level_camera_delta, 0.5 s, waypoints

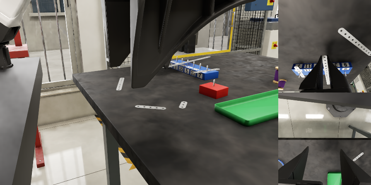R -15 50 223, -1 100 2, -35 -2 94, 75. L 71 154 674, 35 92 18, -49 2 87, 12. Camera 186, -1 34 94, 100 2 0

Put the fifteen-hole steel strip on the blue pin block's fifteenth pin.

R500500500500500500500 L500506500500500501495
